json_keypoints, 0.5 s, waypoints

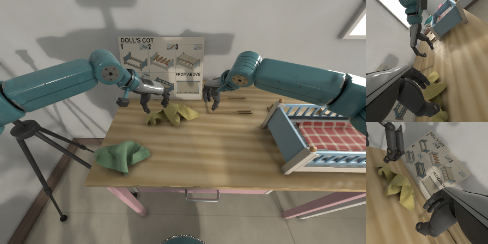R 614 -111 908, 0 0 -100, 93 36 -1, 38, tips 15 21 124, 21 73 125, 4 74 125. L 576 101 923, 10 3 -99, -52 85 -3, 50, tips 15 -14 124, 21 -80 125, 4 -79 126. Base. Head 0 49. Camera 172 0 1297, 66 0 -75, 0 -100 0
{"right": {"points": [614.4, -110.4, 1028.4, 586.8, -121.3, 908.6, 640.9, -100.6, 908.3], "thumb": [15.2, 20.7, 124.3], "index": [21.0, 73.5, 125.1], "middle": [3.8, 73.7, 125.1]}, "left": {"points": [564.7, 97.8, 1042.1, 557.9, 131.0, 921.7, 594.6, 71.0, 923.6], "thumb": [15.2, -14.1, 124.3], "index": [21.2, -79.5, 125.4], "middle": [4.2, -79.4, 125.6]}, "base": [0.0, 0.0, 0.000], "head": [-0.001, 0.849]}

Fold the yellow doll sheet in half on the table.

{"right": {"points": [667.8, -64.7, 973.2, 642.7, -79.2, 853.3, 693.0, -50.3, 853.2], "thumb": [15.4, 20.4, 124.3], "index": [20.9, 73.5, 125.1], "middle": [3.9, 73.7, 125.1]}, "left": {"points": [588.8, 34.7, 992.8, 602.4, 70.0, 873.6, 608.7, 0.1, 874.3], "thumb": [15.3, -13.9, 124.3], "index": [21.1, -79.6, 125.4], "middle": [4.2, -79.4, 125.5]}, "base": [0.0, -0.2, 0.000]}
